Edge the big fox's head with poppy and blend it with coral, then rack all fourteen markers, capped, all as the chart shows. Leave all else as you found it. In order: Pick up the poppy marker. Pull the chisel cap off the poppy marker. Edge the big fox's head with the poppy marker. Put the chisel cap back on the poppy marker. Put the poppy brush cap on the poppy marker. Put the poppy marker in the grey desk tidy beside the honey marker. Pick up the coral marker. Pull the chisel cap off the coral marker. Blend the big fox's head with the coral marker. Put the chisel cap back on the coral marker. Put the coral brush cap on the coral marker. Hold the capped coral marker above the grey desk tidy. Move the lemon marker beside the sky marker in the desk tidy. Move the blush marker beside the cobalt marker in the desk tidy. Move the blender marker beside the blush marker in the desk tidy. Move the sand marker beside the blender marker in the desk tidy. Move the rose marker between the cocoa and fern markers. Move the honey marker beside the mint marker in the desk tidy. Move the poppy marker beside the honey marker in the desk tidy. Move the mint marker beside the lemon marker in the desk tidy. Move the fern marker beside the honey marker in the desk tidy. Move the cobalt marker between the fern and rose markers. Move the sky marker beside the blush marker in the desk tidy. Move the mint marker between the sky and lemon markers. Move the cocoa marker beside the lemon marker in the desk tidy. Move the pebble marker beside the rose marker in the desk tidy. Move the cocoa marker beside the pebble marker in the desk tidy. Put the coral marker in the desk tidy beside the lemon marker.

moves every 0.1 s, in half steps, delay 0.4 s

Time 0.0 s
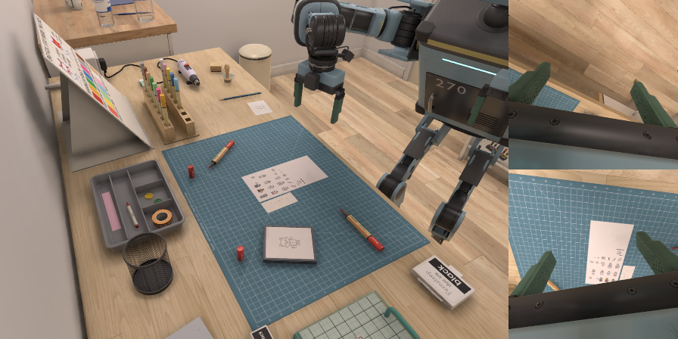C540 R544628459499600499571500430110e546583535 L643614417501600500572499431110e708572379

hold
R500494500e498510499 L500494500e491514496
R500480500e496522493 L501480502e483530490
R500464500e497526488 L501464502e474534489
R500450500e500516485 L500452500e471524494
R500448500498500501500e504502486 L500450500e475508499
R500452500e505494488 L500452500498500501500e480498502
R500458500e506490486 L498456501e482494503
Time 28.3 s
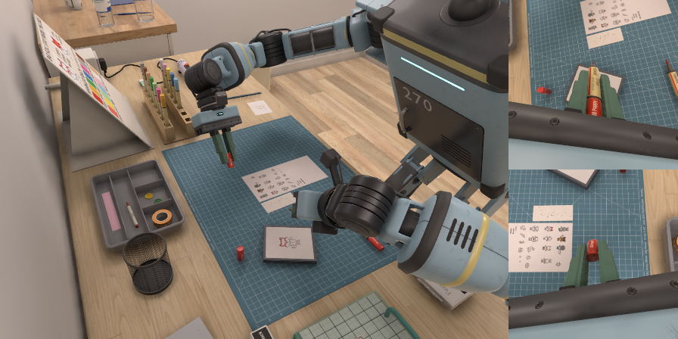C540 R489640423529574439420484442014e516608518 L528634377470569566595528514015e613603312

R582470468451508458500 L518490505558490498500
R582466468447506455500 L520488505563490496500
R570470469453504459500 L515490510559492496500
R560478468464504469500 L507492517549494496500
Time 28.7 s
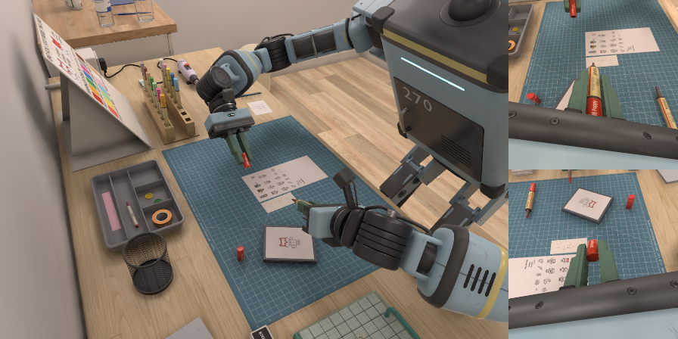C540 R500637418538551423415487450014e521614524 L530632379463546581593522530015e623611311

R543486467478502481500 L498494523531496499500
R528494467 L491496527513498501500
R516498475 L490498524
R505500488500500500500 L495500512
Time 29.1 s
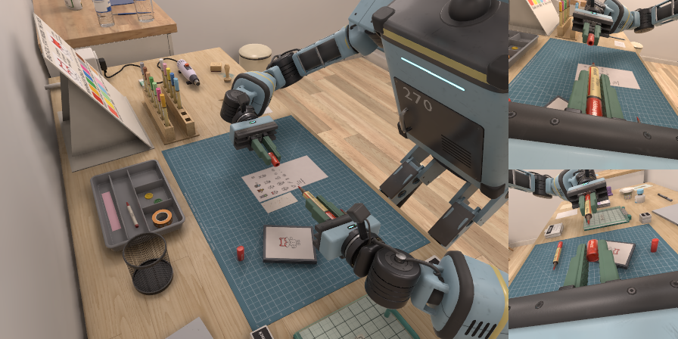C540 R516630411543509410410497456014e531629527 L534629380458509590591504542015e632624314

hold
hold
hold
R501504498 L497500505
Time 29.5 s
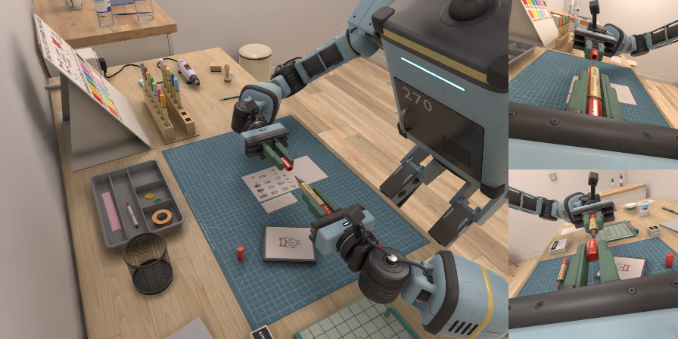C540 R522629406543501410410499457014e534635523 L532629385456500590590500544015e632629318

R504506493499500498500 L495500510
R505506488 L493500512
R506504486 L493500512
R508500485 L494500514
R508500485 L494500514
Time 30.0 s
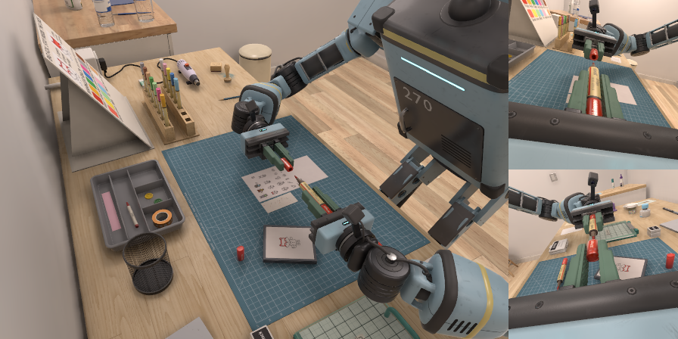C540 R522629405543501410410499457014e534635523 L532629385456501590590500544015e631629318

R506500486 L494500514
R506500486 L492500515
R508500485 L492500515
R512500482 L493500519
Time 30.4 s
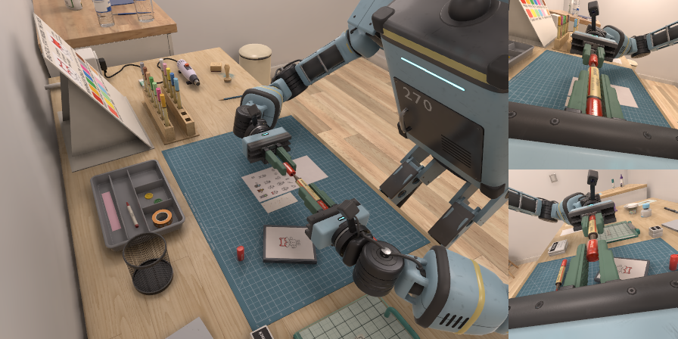C540 R523630402543500410410500457014e534636521 L531629388456501590590500544015e629630319

R514498477 L492500523
R518498474 L491498527
hold
L494498531
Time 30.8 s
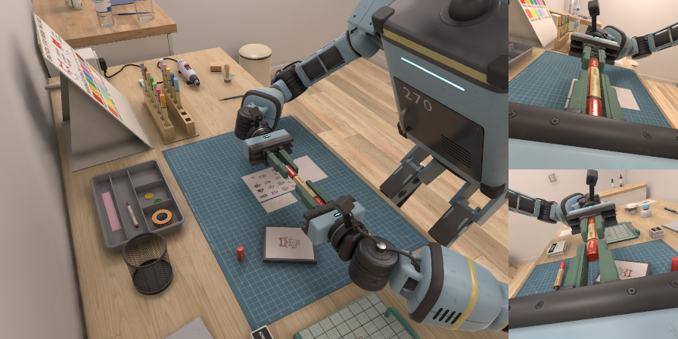C540 R524630400543501410410500457014e534636519 L529629390456501590590500544015e628630320

hold
hold
R518498482 L498500523
R514498490 L501500516
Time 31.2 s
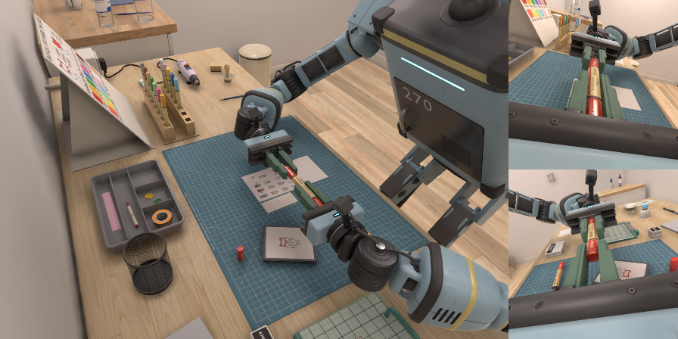C540 R523630400542501409409500458014e534636519 L529629390456501590590500544015e627630320

R508500498 L502500508
R503500503 L504498501
R501500504 L504498499
hold
hold
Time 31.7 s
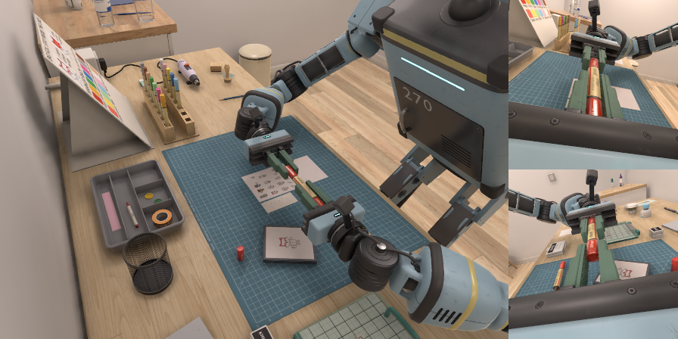C540 R524630400543501410410500457014e534636519 L529629390456501590590500544015e628631320

hold
L501500498502500499525
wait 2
L499500498
hold
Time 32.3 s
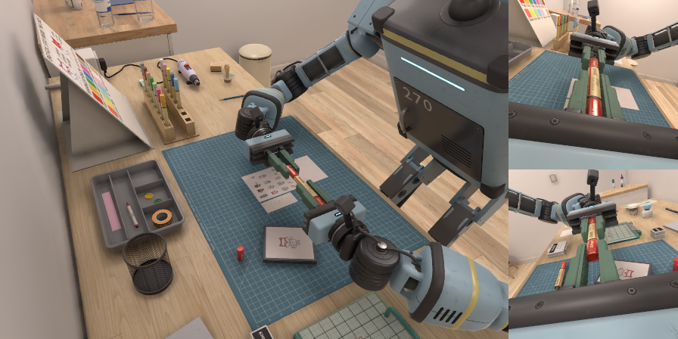C540 R524630400543500410410500457014e534637519 L530629391456501590590500544015e628631320

hold
R496500507e495494505 L502500493
R491500519e498492515 L509500481
R480500539e501490527 L519500463
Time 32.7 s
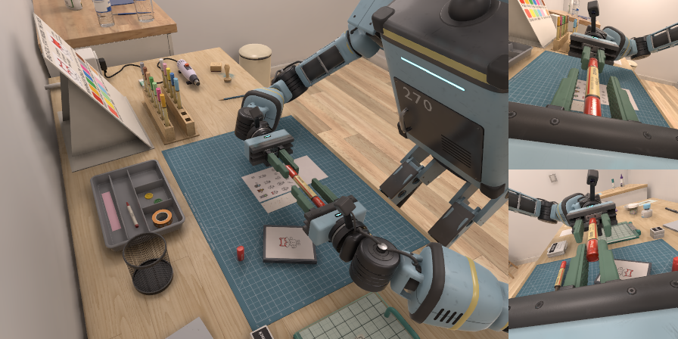C540 R524630400543500410410500457014e534637519 L530629390456500590590499544040e628631320

R471498560501498502500 L528500444
R460496572504496513500 L534504444495500497500
R454488573509494533500 L532508460486500494500e533462470
R449482577517492551500 L530516489473502487500
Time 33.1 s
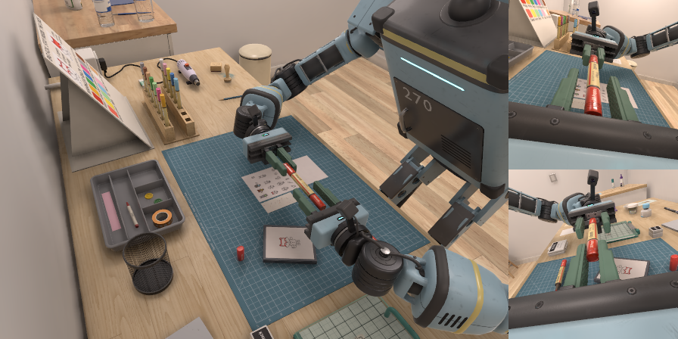C540 R523630403543500410410500457014e534636521 L531629387456500590590499544040e629630320

R441478584523488564500 L531522512458502479500
R439478586523486566500 L532528526449500473500
R442478581523484560500 L535528527446500472500
R453482568520484548500 L534528526448500471500
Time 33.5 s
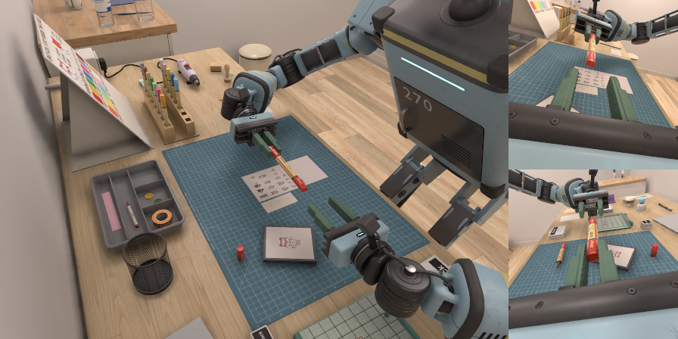C540 R514628418545512411412488454014e533630530 L538630378456508590590499544040e637626315

R466486549514486535500 L533526520451498473500
R475492536512488526500 L527520515458498479500
R476490532510488522500 L520514511468498484500
R470488542512486528500 L518514512470500484500
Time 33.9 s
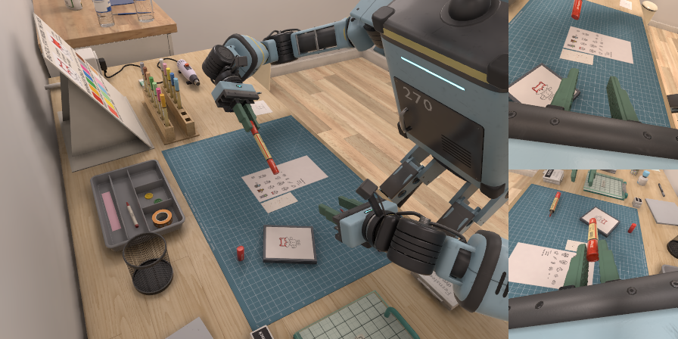C540 R501624436540546421430459441014e528614538 L545636383463548579590498544040e636610307

R457482560517478539500 L525520516463500479500
R451480570522474541500e485456500 L533522520454498476500
R452480566521472538500e484458496 L537522521447498474500
R462484555519476530500 L538522518444498472500e396464542
